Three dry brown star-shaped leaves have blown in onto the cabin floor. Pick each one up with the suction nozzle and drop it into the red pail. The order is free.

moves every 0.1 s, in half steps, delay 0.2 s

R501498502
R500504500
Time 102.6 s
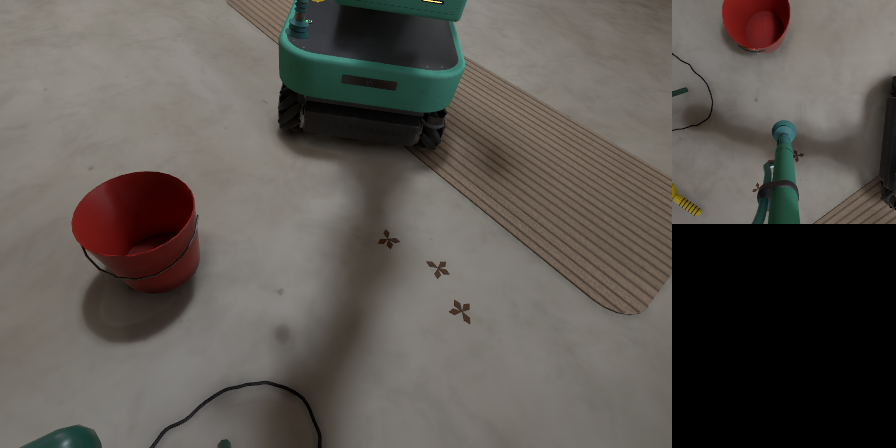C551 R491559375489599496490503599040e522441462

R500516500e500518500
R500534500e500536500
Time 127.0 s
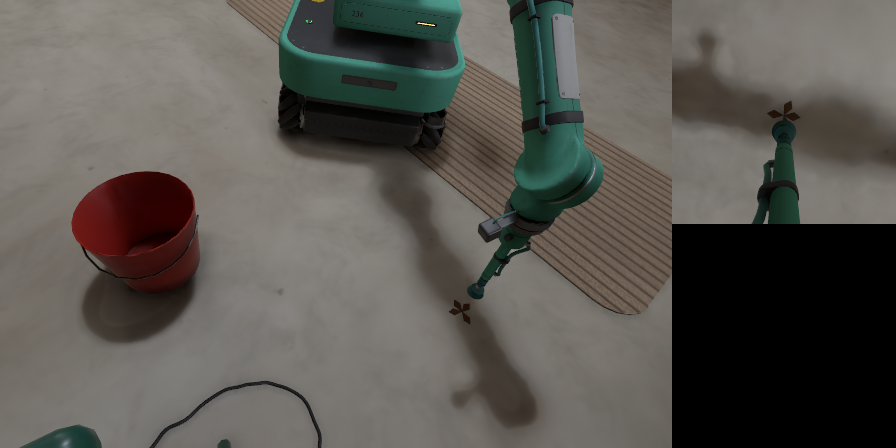C551 R584657335503600491437508578040e561527419

R500584496
R502564492
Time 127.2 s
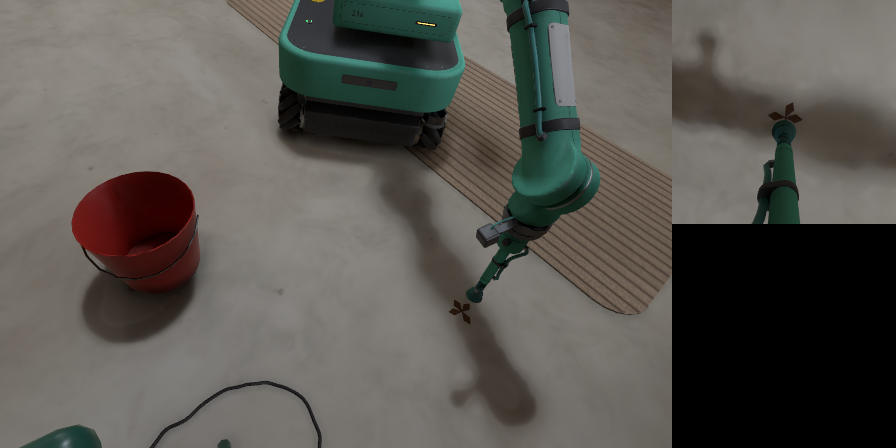C551 R584667335502600493437507578040e561536419

R502548496
R500532500
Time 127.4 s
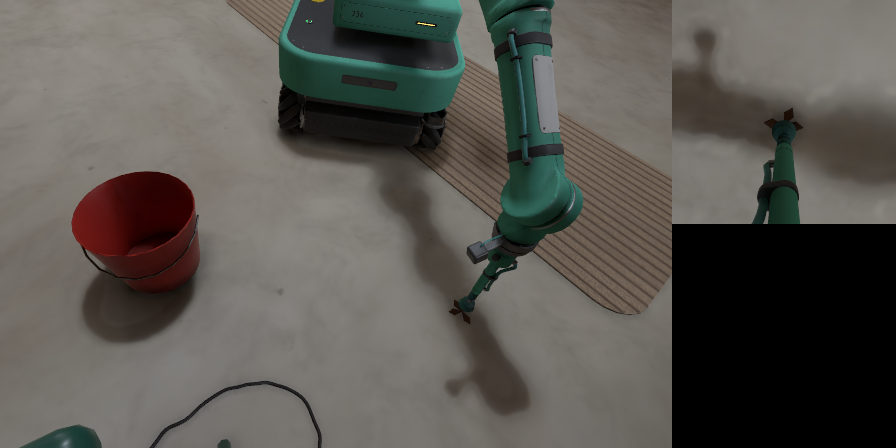C551 R584674334502600493437507578040e561545419

R500514500
hold
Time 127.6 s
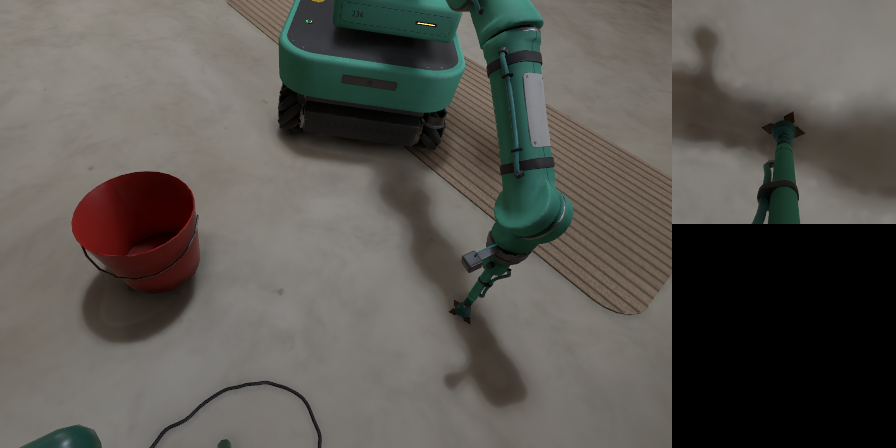C551 R584676334502600492437508578040e561549419

hold
R498500501500500500460
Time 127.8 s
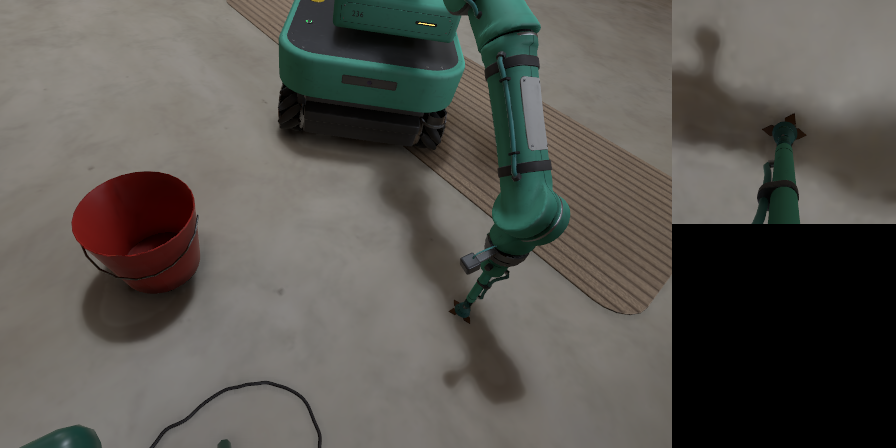C551 R584677334502600492437508578040e561549419

hold
R500500500
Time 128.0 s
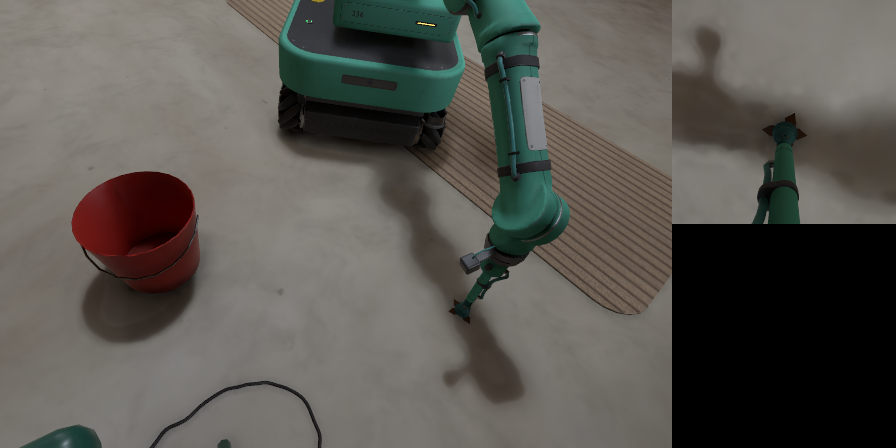C551 R584677334502600492437508578040e561549419

hold
hold
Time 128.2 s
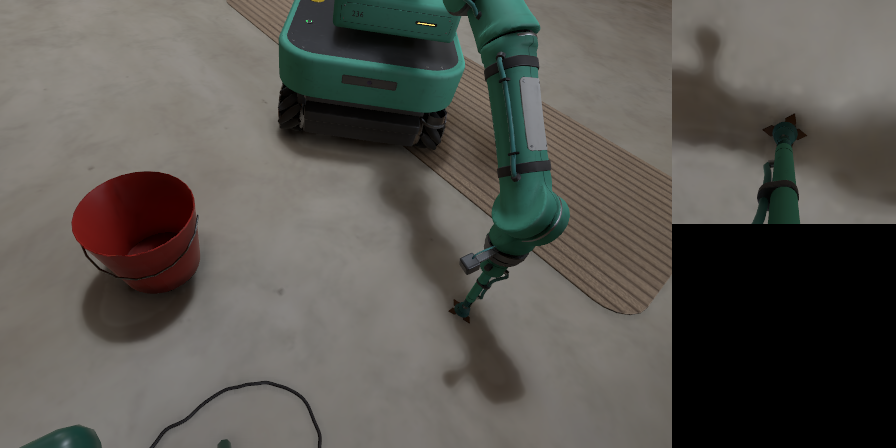C551 R584677334502600492437508578000e561549419

hold
hold
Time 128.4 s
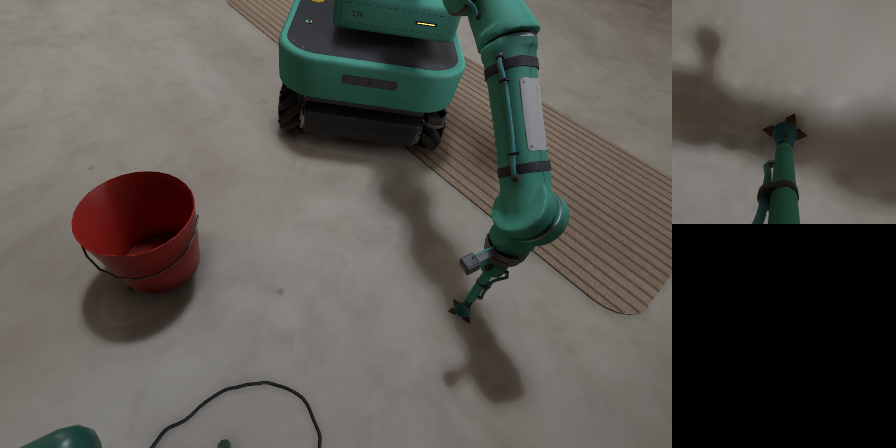C551 R584677334502600492437508578000e561549419

hold
R496484500
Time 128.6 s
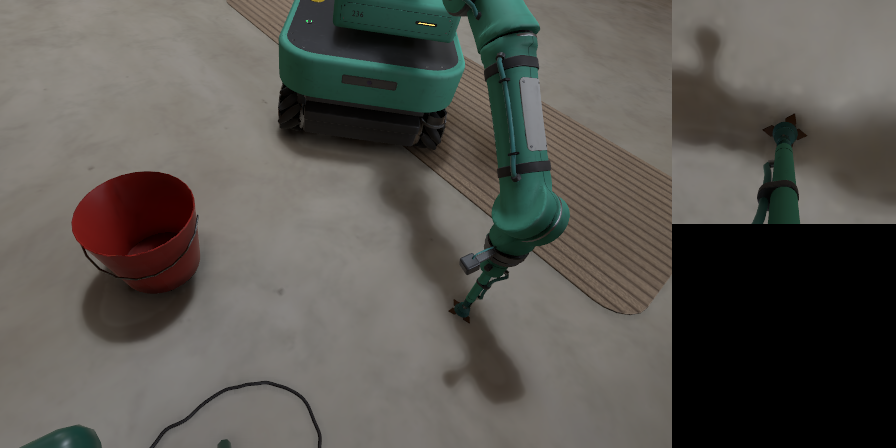C551 R584677334502600492437508578000e561549419

R489468502
R477454500495504499500
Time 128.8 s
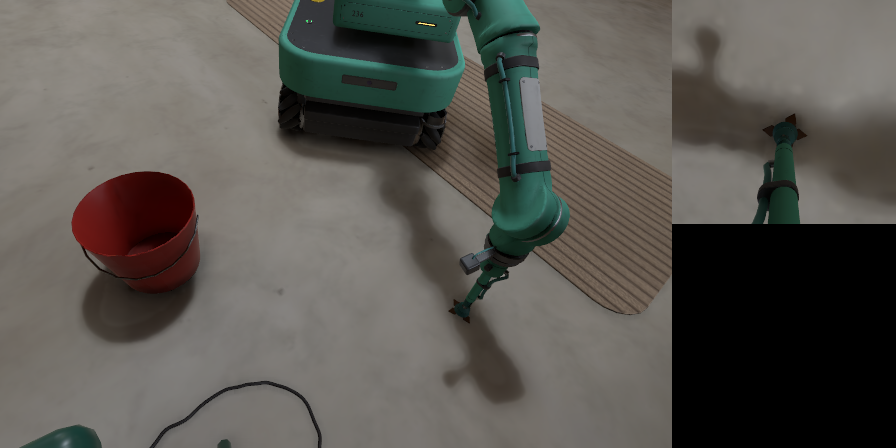C551 R583675334502600492437508578000e561548419

R465454504493506500500
R462452506492506498500
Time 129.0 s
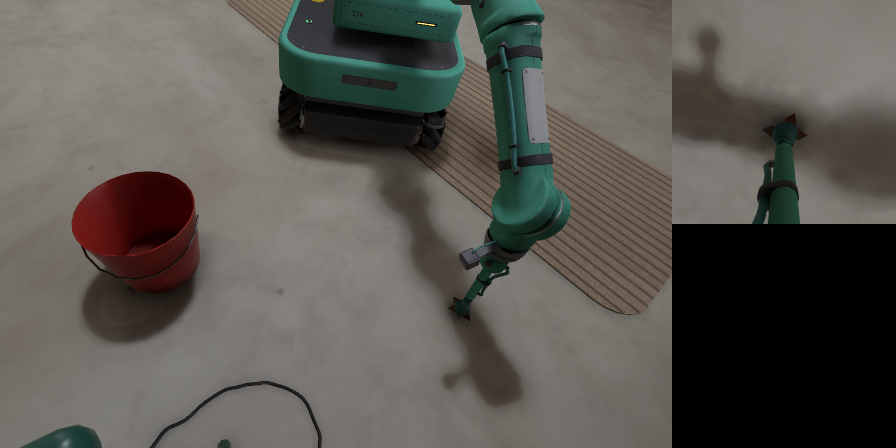C551 R582672334503599490438509578000e560541418

R455452506492506498500
R447450505487506498500
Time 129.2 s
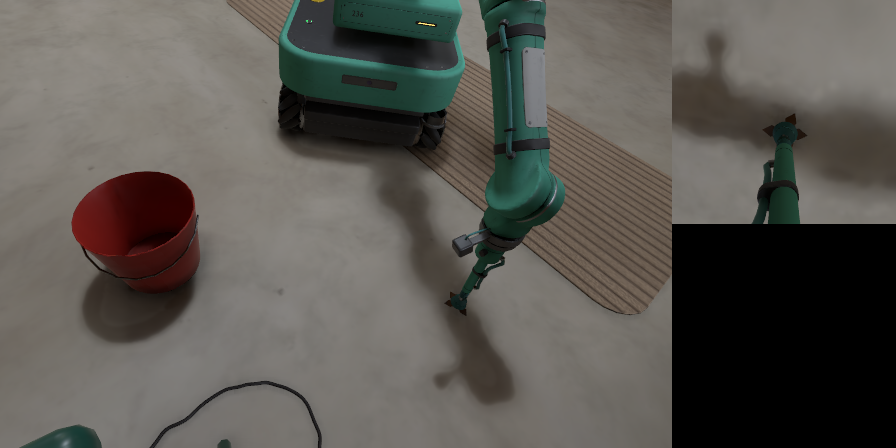C551 R577667335503599487440513579000e558531419

R444450507485508497500
R440450507482510497500
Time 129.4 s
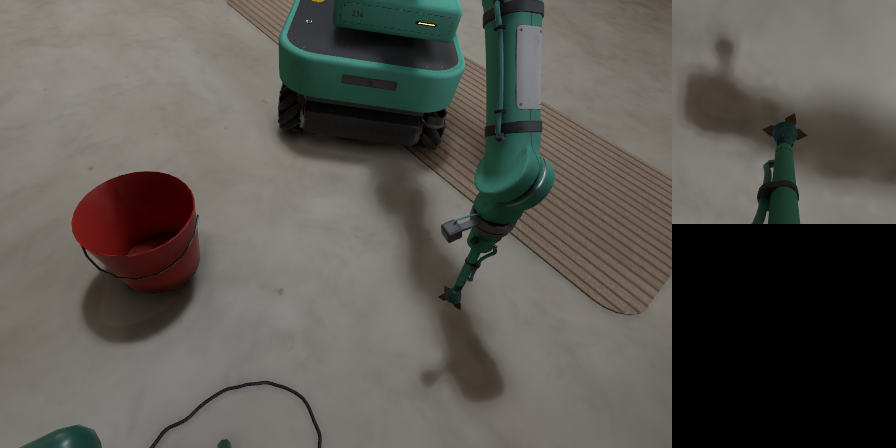C551 R572662335504598482442517580000e554523420

R433448509478512499500
R425446511476512498500
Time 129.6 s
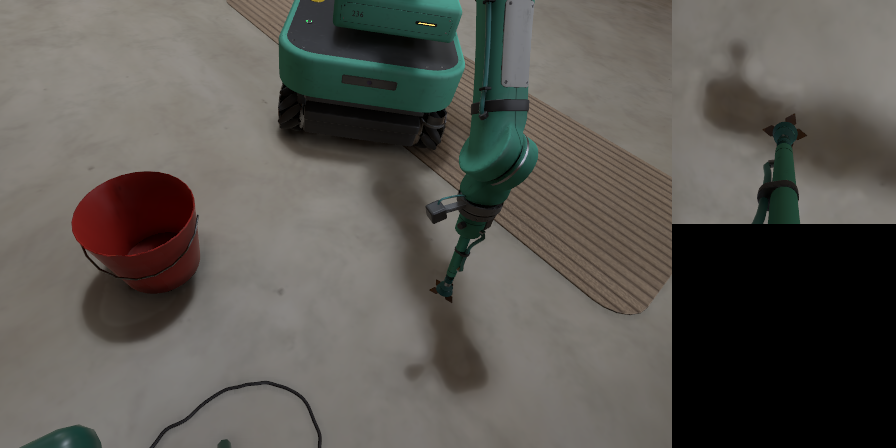C551 R565656336505597475446523581000e551514422

R415444510471512498500
R409442511468514498500
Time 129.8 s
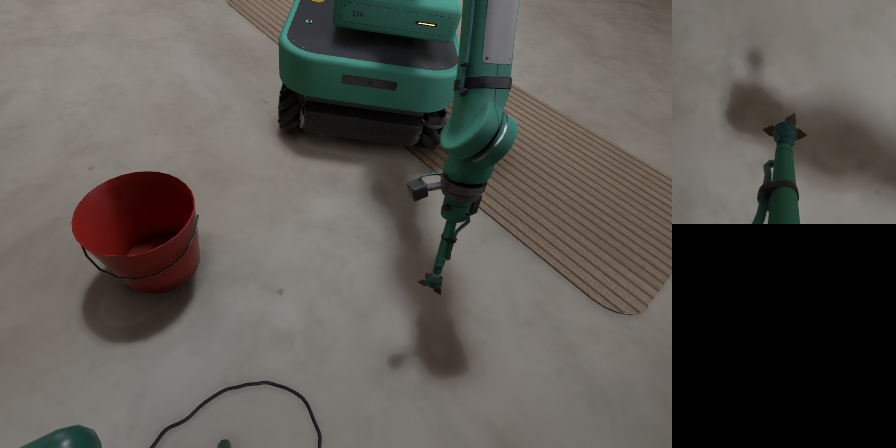C551 R555649337504593463451534580000e546506426

R407442510467516499500
R402444511467516499500
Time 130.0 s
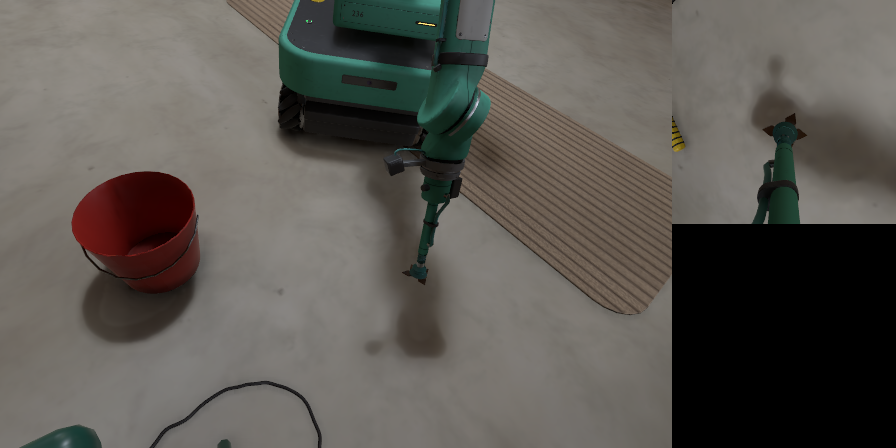C551 R547645338503589455454541579000e541499430

R396448512468516500500
R399450513470516504500
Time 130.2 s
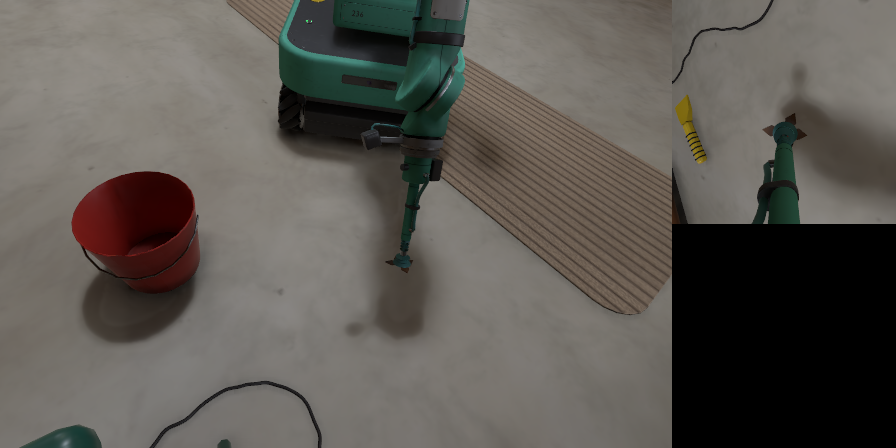C551 R537639339501583444459551576000e536494434

R399452513473518504500
R398454511477518504500
